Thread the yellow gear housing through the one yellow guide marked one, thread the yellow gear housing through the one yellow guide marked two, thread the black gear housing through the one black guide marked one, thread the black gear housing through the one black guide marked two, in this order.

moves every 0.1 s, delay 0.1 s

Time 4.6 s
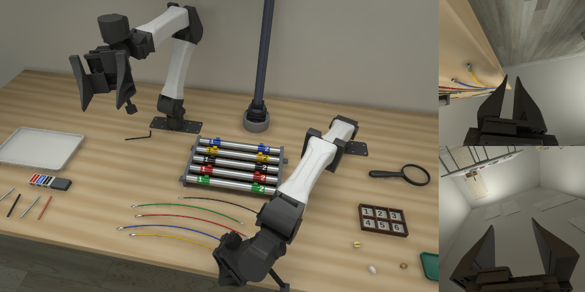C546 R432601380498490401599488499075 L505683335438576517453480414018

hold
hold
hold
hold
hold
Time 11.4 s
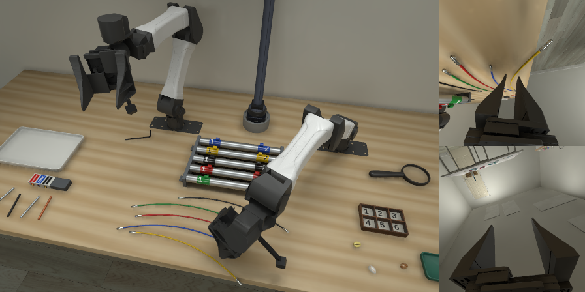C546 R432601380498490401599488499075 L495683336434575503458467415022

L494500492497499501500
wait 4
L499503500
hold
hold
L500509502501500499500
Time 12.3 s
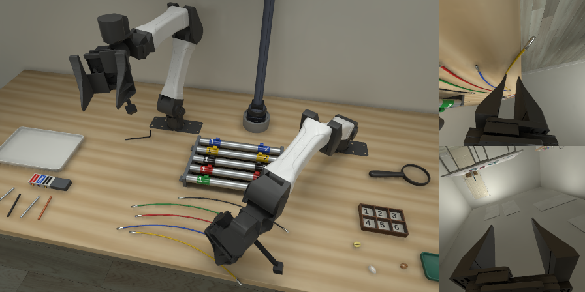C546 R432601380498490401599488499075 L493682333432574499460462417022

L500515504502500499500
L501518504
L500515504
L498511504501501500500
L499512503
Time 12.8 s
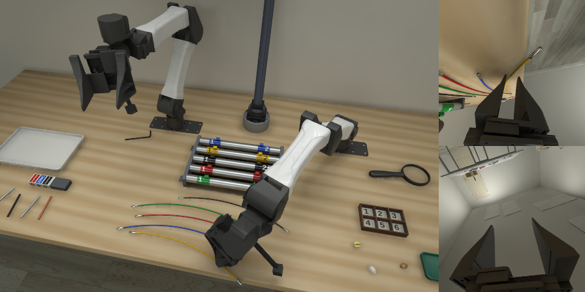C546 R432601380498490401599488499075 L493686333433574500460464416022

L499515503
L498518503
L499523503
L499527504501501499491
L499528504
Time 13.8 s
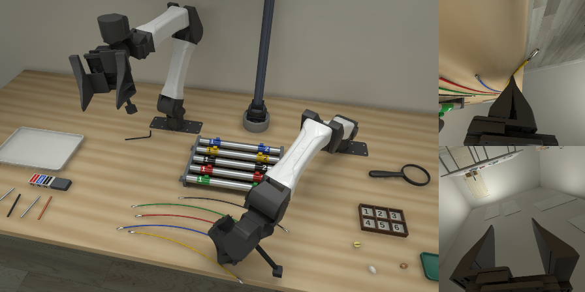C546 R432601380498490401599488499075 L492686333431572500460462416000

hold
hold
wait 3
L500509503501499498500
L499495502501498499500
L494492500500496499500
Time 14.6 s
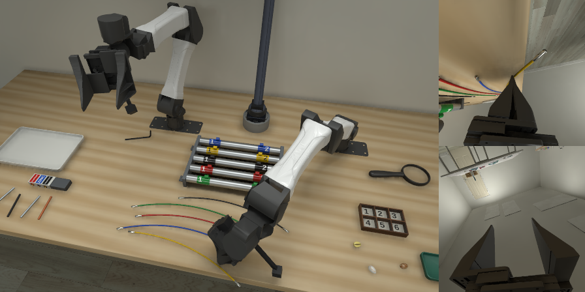C546 R432601380498490401599488499075 L492686333431572500461462416000

L488491498498494501500
L484492496497493502500
L486495497498493502500
L488498498499493501500
L489500498499494500500
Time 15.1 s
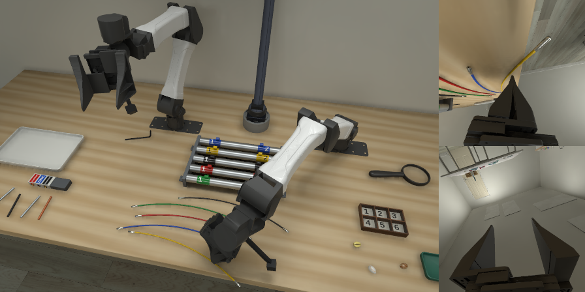C546 R432601380498490401599488499075 L488684333431572493470462413000

L491508500500496499500
L494517501502498498500
L497521502
L499517502
L500509507502500499500
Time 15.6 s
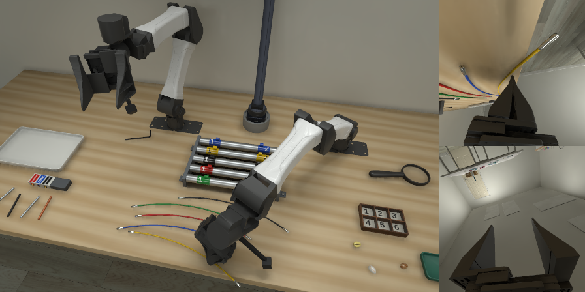C546 R432601380498490401599488499075 L486686333432572490474462411000

L502503512504500499500
L503503516506501499500
L505503518507501498500
L506503520508501497500
L507504521509501496500
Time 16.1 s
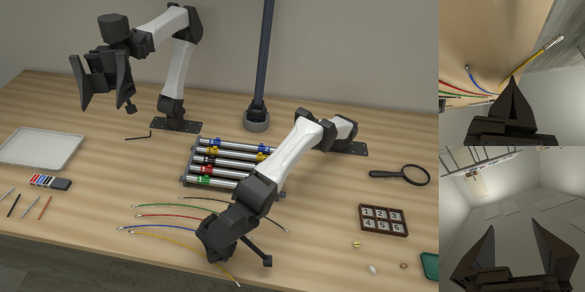C546 R432601380498490401599488499075 L486685335431572491474464410000

L507504522510501496500
L508504525511501496500
L508504527511501496500
L507502525510501496500
L504493519507501497500
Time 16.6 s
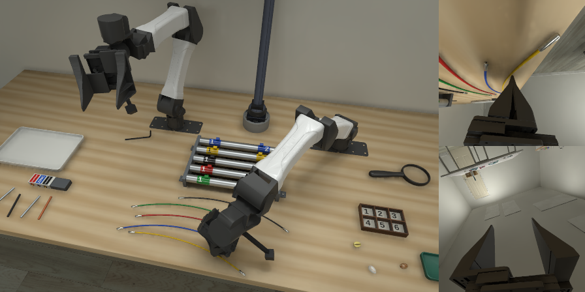C546 R432601380498490401599488499075 L488686340433574497473472408000

L503482512504501499500
L506477506
L510476500501500501520
L514481500501500501500
L516486498501499500500
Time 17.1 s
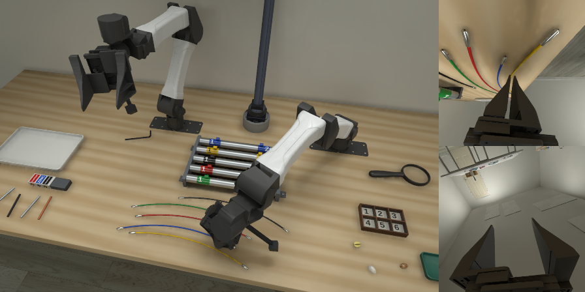C546 R432601380498490401599488499075 L492683343436577503471480406017

L513490498
L507492498500500501500
hold
hold
hold
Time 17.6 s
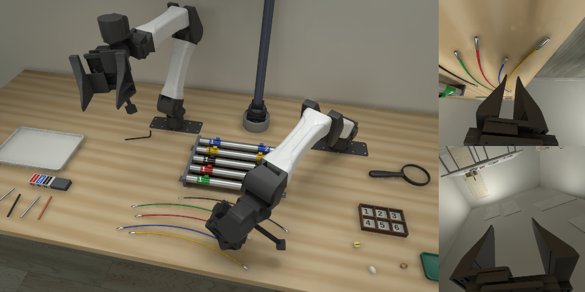C546 R432601380498490401599488499075 L496681342437577503472481406020

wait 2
L500500497501499502500
L499505493502497503500
L498507491503496503500
L499510492504496502500
L500514493504497501500
L500515495504497500500
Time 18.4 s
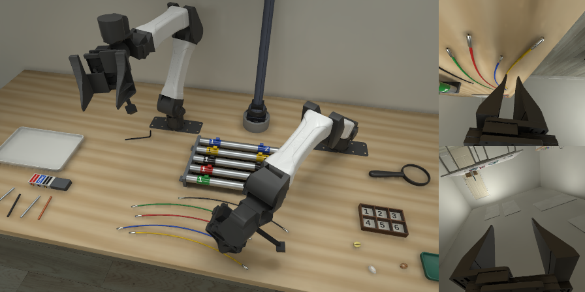C546 R432601380498490401599488499075 L495682340434575502477481405020

L500514497
L500512498502499500500
L500511498502500500500
L501514499
L501520499
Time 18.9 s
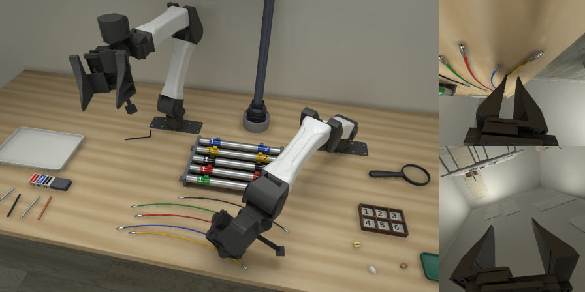C546 R432601380498490401599488499075 L495686338434575502479484404020

L500523499
L501524499
L503524498501500499480
hold
hold
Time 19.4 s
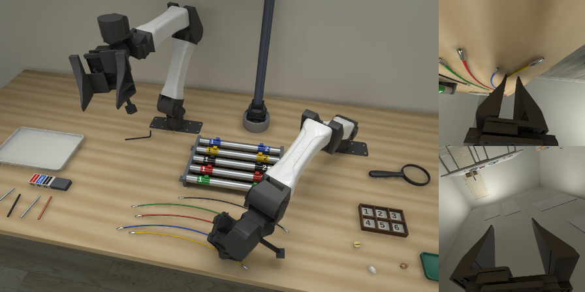C546 R432601380498490401599488499075 L495687339432573505479487403019

L500522492496499497500
hold
hold
hold
hold
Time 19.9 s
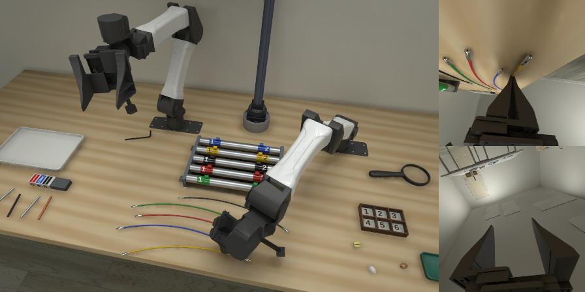C546 R432601380498490401599488499075 L495688340432573507478489403001

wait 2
L502498494496499500500
L502474498497499502500
L499453507498499505500
L494435512499498509500
L491421514499496512500
L489419519500495513500
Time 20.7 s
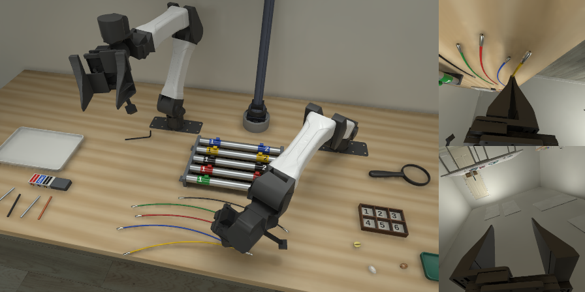C546 R432601380498490401599489499075 L496678343430571507480491402001

L491426525502496511500
L493439530504496509500
L492457538505496506500
L489469546504497505500
L486478552502499503500
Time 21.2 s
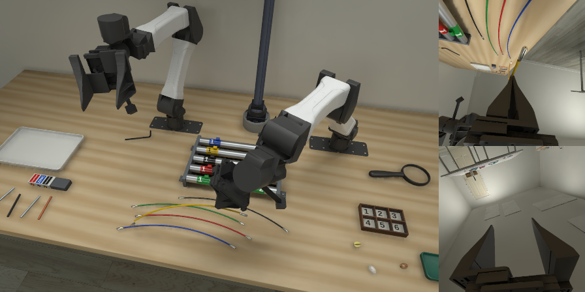C546 R432601380498490401599489499075 L492647354419559503491492401001

L485481554
L486485557499500502500
L488489558500500502500
L488492558500500501500
L487493557500501501500
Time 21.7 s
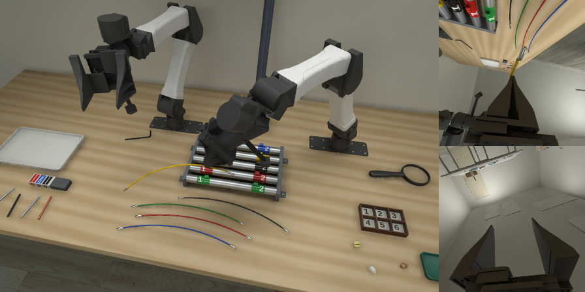C546 R432601380498490401599489499075 L485642382419559505491497400001

L486495558500501501500
L486495557501501501500
L484500556501500499500
L480505555501500498500
L475512553501501498500
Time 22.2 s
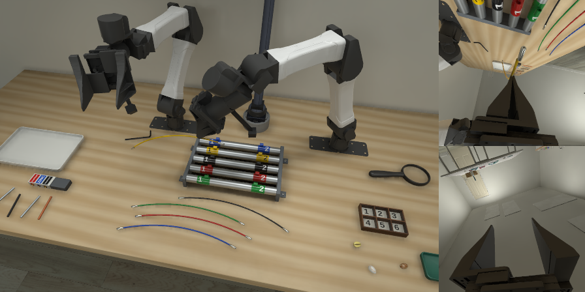C546 R432601380498490401599489499075 L478642410421560507490498401001

L470521549501501498500
L468535540500501496500
L468543531500501494500
L468546526500501494500
L470544521500501495500
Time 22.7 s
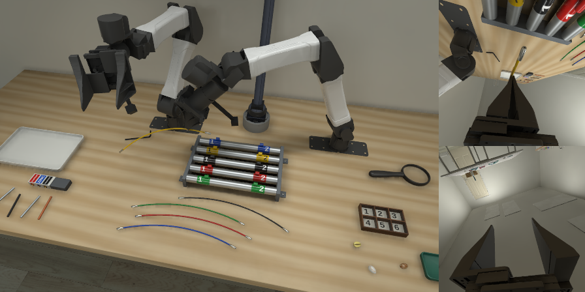C546 R432601380498490401599489499075 L467651430423564508489499401001

L483539515499501495500
L495530508499501497500
L504512501
L508498498500500502500
L510493499
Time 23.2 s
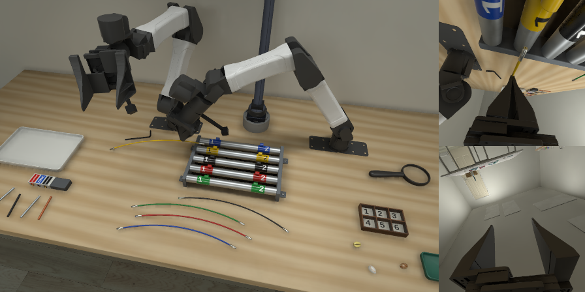C546 R432601380498490401599489499075 L459669436429570509487500401001

L508492498
L504492498
hold
hold
hold
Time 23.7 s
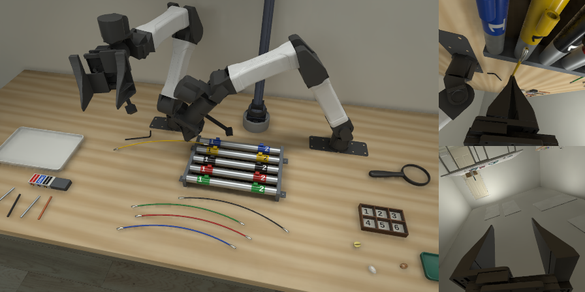C546 R432601380498490401599489499075 L463670436430571509487500401001

hold
L499492498
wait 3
L502494497
L505496496500499502500
L505497496
L502497496500499501500
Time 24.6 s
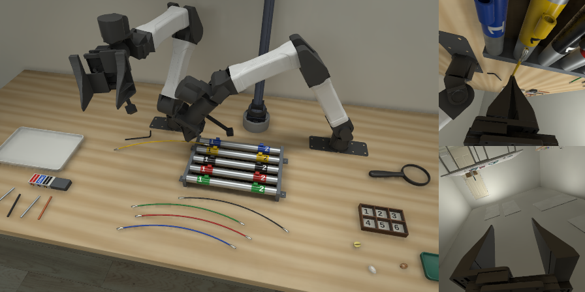C546 R432601380498490401599489499075 L464670436429570509487500401001

L501496495
hold
L501496496500499502500
hold
hold
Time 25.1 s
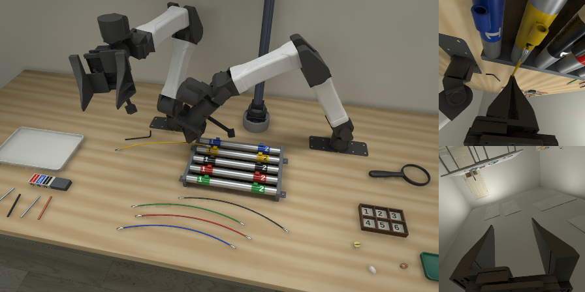C546 R432601380498490401599489499075 L464671435430571509488500401001

hold
hold
L501494498
L503494498500500502500
L503494497
L503494496
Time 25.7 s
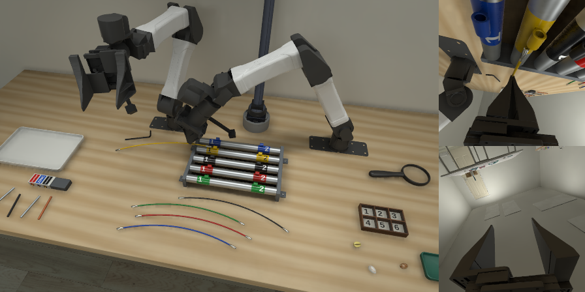C546 R432601380498490401599489499075 L465671435429570508488500401001

L503494497
L505495497500501502500
L505494498
L505494498
L508494498
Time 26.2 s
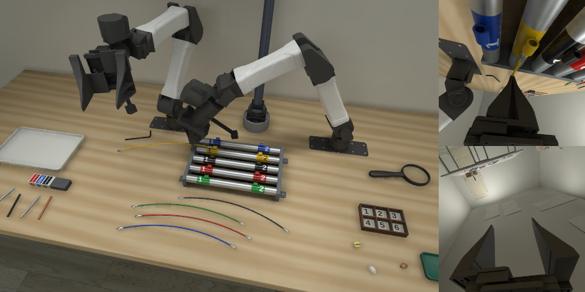C546 R432601380498490401599489499075 L467671434429570509488500401001

L513496497
L517499496
L522503495
L525508493
L527513492
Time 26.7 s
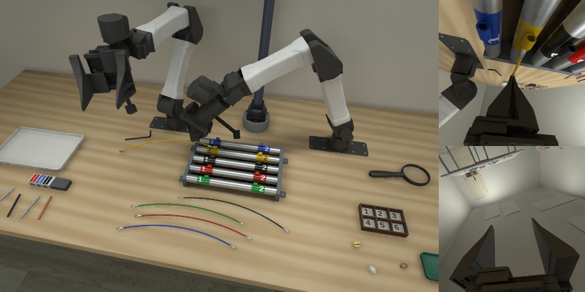C546 R432601380498490401599489499075 L469668434424565510487499401001

L522513494
hold
hold
hold
hold
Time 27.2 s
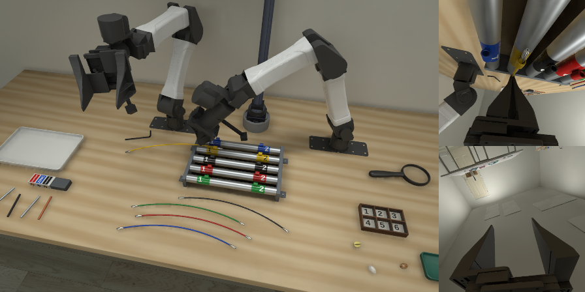C546 R432601380498490401599489499075 L474672433428569509487500401001

hold
hold
hold
L511496496
L519497494500500502500
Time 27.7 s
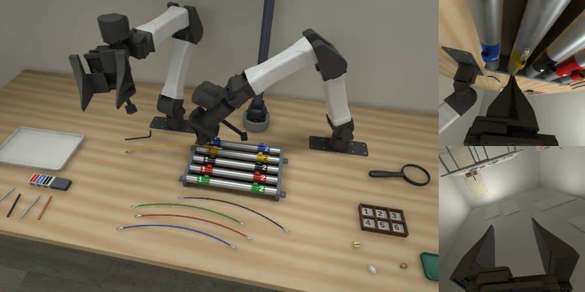C546 R432601380498490401599489499075 L475672433428569509487500401001

L522498494
L520499494
L512498497499501501500
L506497498499501501523
hold
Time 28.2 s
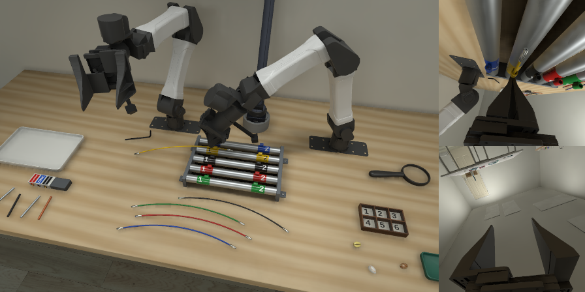C546 R432601380498490401599489499075 L483672431428569509487500401003

hold
hold
L502496499
L508498498500501499500
L516501496499502496500
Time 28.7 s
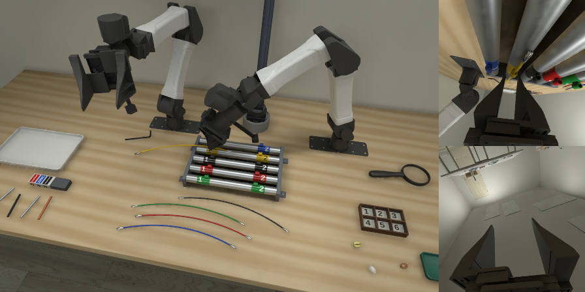C546 R432601380498490401599489499075 L483672431428569509487500401024

L521502495498502494500
L523501494498502494500
L520500495499502495500
L516500495499502496500
L510500497
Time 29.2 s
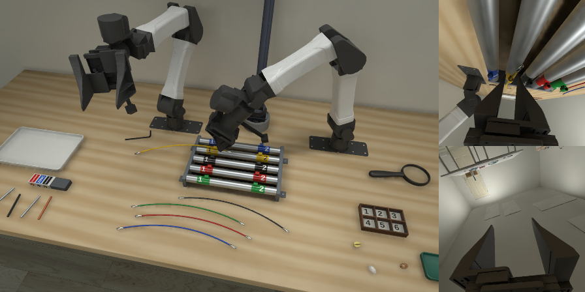C546 R432601380498490401599489499075 L492673429435575510484499401024

hold
hold
hold
hold
L503504500
L503509501500501499500
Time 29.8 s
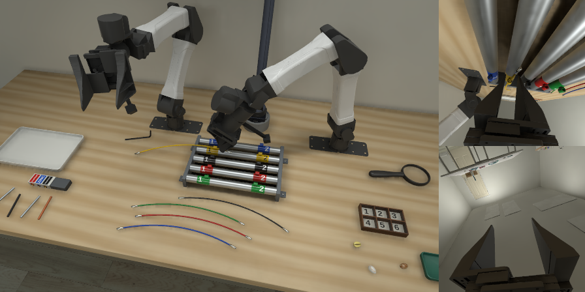C546 R432601380498490401599489499075 L493674428436576510484499401024

L502507501
hold
hold
L501504499501500499476
hold
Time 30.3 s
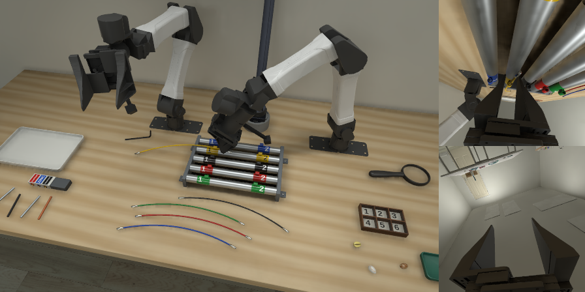C546 R432601380498490401599489499075 L494675428436576510483499401024

hold
hold
L503505500500500499500
L509499500500500501500
L517492499500499503500
